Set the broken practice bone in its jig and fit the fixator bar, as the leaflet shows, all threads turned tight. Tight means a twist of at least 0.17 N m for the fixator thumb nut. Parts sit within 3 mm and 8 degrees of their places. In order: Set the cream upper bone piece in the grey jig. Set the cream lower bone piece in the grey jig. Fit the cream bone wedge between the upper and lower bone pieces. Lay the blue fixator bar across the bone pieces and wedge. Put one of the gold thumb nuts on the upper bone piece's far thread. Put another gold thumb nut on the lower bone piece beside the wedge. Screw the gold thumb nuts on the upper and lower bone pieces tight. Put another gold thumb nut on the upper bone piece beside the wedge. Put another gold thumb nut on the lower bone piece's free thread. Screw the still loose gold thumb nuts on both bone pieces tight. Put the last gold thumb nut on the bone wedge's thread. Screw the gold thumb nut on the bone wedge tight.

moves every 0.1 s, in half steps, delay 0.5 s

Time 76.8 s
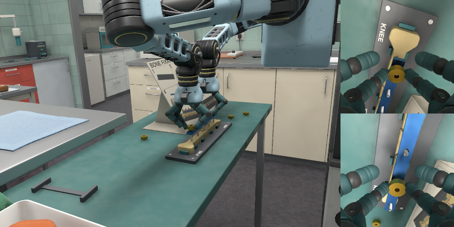C517 R530572495501600500407501536036t519474611i519526611m481517630r481483630e570496557 L513572462500600500405500533036t519526610i519474610m481482630r481516630e482491397

R505498521500646500500 L502498521503646501500
R509498520500646500500 L506498520502646499500
R513500520500646500500 L511498519500646500500
R516500516500646500500 L516498516500646500500
R518498512501646502500 L519498514500646500500
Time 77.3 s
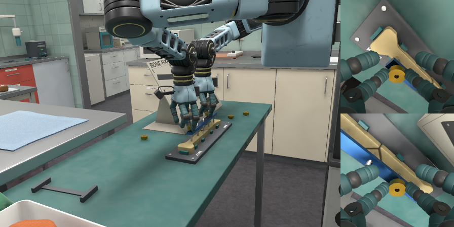C517 R528572499500600500485500599036t519474611i519526611m481517630r481483630e573500557 L510572465500600499481501598036t519526610i519474610m481483630r481516630e482487400

R522498507502646499500e523516506 L523500509502646499500e504486524
R524498503502646499500e522516504 L522500504502646499500
R524498500500646500500e520516501 L523498499502646499500
R525498495500646500500 L524498496500646500500
R522500490500646500500 L522498490500646500500
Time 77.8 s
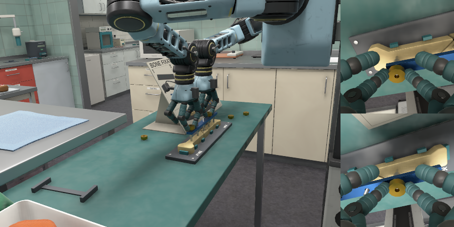C517 R529572503500600500578500563036t519474611i519526611m481517630r481483630e579504559 L511572470500600499575500566036t519526610i519474610m481483630r481517630e483485406

R522500486500646500500 L520498487500646500500
R517500482500646500500 L518498481500646500500
R514498478500646500500 L514500478500646500500
R509498474500646500500 L510500476500646500500
R506498477500638500500e498530482 L506498477500638500500e501478497
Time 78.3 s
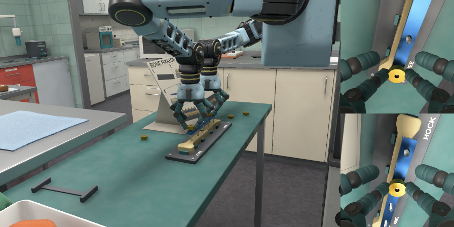C517 R534572504500600500593500464036t519474611i519526611m481517630r481483630e585508560 L516572471500600500595500468036t519526610i519474610m481483630r481516630e483482411

R502498482500598500500 L503498483500600500500
R501498490500554500500
hold
hold
hold
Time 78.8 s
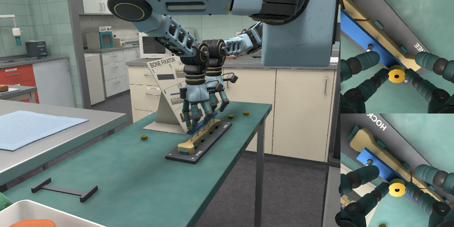C517 R537572500500600500516500401036t519474611i519526611m481517630r481483630e587515558 L519572467500600500519500402036t519526610i519474610m481483630r481516630e484479411

hold
Lm500489500r500511500
Lm500489499r500510499
hold
Lm500493500r500508500
Lm500499501r500503501
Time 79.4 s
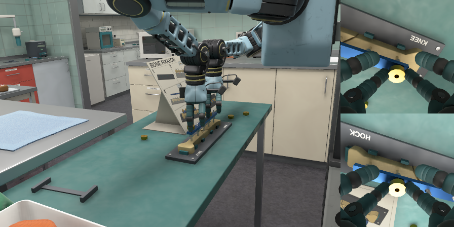C517 R537572498500600500482500402036t519474611i519526611m481517630r481483630e587518556 L519572466500600500486500401036t519526610i519474610m481483630r481516630e484477411

Lm500502501r500500501
Lr500498501
hold
hold
Rm500511500r500489500
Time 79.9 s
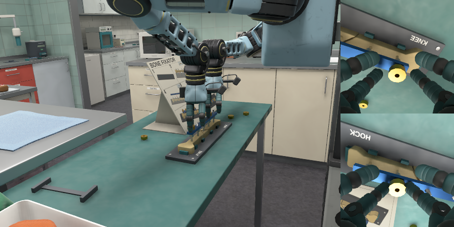C517 R537572498500600500482500402036t519474611i519526611m481517630r481483630e587518556 L519572466500600500486500401036t519526610i519474610m481472630r481527630e484477411

Rm500510499
Rr500490499
Rm500508500r500493500
Rm500502501r500499500
Rm500500501r500501501
Rm500498501r500502501
Rr500502501
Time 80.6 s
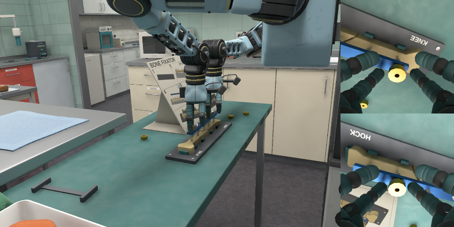C517 R537572498500600500482500402036t519474611i519526611m481524630r481476630e587518556 L519572466500600500486500401036t519526610i519474610m481474631r481526631e484477411

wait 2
R502498506500458500500 L501498504500454500500
R502496513500414500500 L501496512500408500500
R498496518500376500500 L498496518500370500500
R495496521500360500500 L495498521500358500500
R491498518500354500500 L488498518500354500500e501512504
R487498516500354500500 L484500516500352500500e499514498
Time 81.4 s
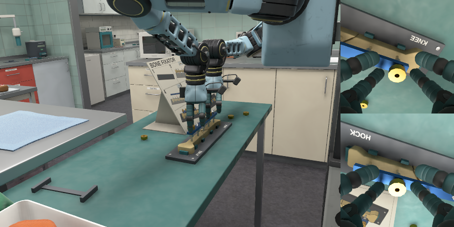C517 R537572498500600500482500402036t519474611i519526611m481526631r481474631e587518556 L519572466500600500486500401036t519526610i519474610m481474631r481526631e484477411

R483498511500352500500e484468508 L481498511500352500500e499512496
R481498508500352500500e479470505 L480500506500352500500e498514489
R478498503500352500500e477472501 L479498502501354502500
R477500498500354500500e473474499 L479500497501354502500
R479500495500354500500 L478500493501354502500
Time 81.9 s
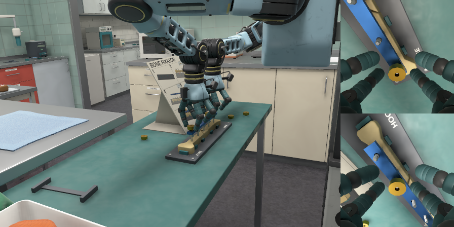C517 R536572502500600500557500418036t519474611i519526611m481526631r481474631e587512559 L518572469500600500563500422036t519526610i519474610m481474631r481526631e484480412

R481498489501354502500 L481500486500352500500
R483498485501352502500 L483500482500352500500
R485498481498352501500 L488498479500352500500
R490498478500352500500 L492498477498354501500
R494498477500354500500 L496500476498354501500e498510475
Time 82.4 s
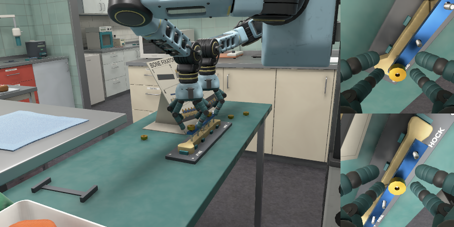C517 R532572504501600500600500510036t519474611i519526611m481526631r481474631e582507560 L513572471500600500599500516036t519526610i519474610m481474631r481526631e483482410

R500498476500354500500 L500500476498354501500e499512477
R503498476498354501500 L506500477500352500500e499508477
R509500477500352500500 L512500478500352500500e500514478
R513498479500352500500 L515498480500352500500
R518498483500352500500 L518498483498352501500
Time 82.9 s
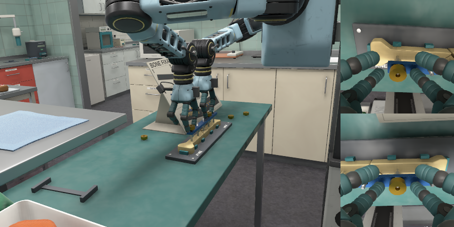C517 R528572501500600500541500591036t519474611i519526611m481526631r481474631e576503558 L510572468500600500534500594036t519526610i519474610m481474631r481526631e482485403

R522500486500354500500 L523498487498354501500
R522500490500354500500 L523500492498354501500
R525500495500354500500 L527500497500354500500e502526496
R524500500500352500500 L524502500500352500500e503526501
R524502503500360500500 L522504504500360500500e504528507
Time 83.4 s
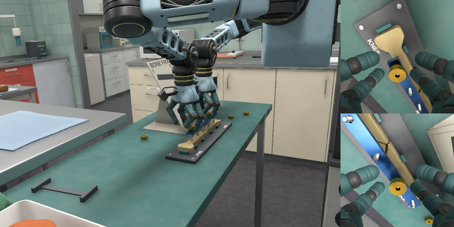C517 R529572496500600500440500580036t519474611i519526611m481526631r481474631e572499557 L511572463500600500435500576036t519526610i519474610m481474631r481526631e482488398

R517502503500400500500 L518504505500398500500e503520508
R511502502501446497500
L504500499
hold
R502500499500500500500
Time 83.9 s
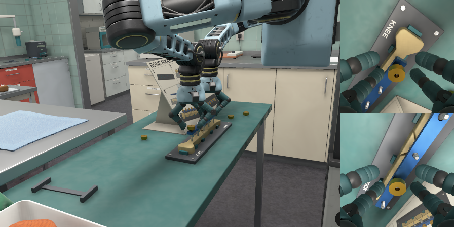C517 R533572495499600500401499488036t519474611i519526611m481526631r481474631e571494557 L515572462500600500402500481036t519526610i519474610m481474631r481526631e482493397

hold
hold
Lm500509501r500491501
Lm500518494r500481494
Lm500518494r500481494
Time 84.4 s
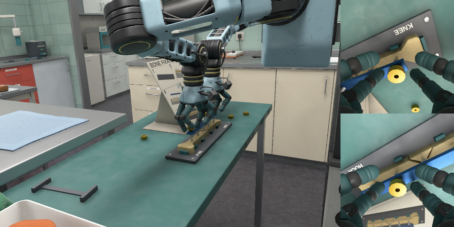C517 R535572495500600500416500446036t519474611i519526611m481526631r481474631e571492558 L517572462500600500420500441036t519526610i519474610m481474631r481526631e483496398

Lm500518493r500482493
Lm500518493r500482492
hold
hold
hold
hold
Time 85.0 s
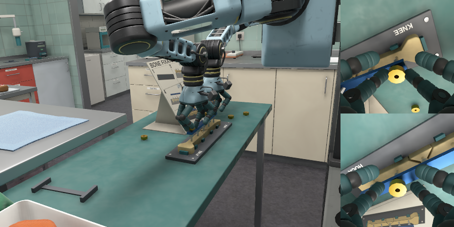C517 R535572495500600500416500446036t519474611i519526611m481526631r481474631e571492558 L517572462500600500419500441036t519526610i519474610m481482630r481516630e483496398

Rm500491501r500510501
Rm500481494r500519494
Rm500481494r500519494
Rm500482493r500518493
Rm500482493r500518493
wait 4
R495498496500546500500 L495498496500546500500
R487498494500594500500e494510494 L488498493500594500500
R481498493500632500500 L481498493500632500500
R479498497501644502500 L479498497500644500500
R479498502501646502500 L478498500500646500500e497472502
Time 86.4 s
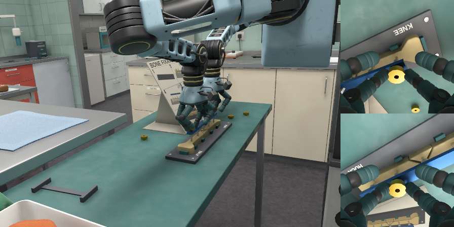C517 R535572495500600500416500446036t519474611i519526611m481517630r481483630e571492558 L517572462500600500419500441036t519526610i519474610m481482630r481516630e483496398

R480498506501646502500 L480498506500646500500e497470509
R482498512500646500500 L482498509500648500500e497470514
R485498517500648500500 L486498514502648499500
R489498519500648500500 L488498518502648499500
R495498521501648502500 L492498520502648499500
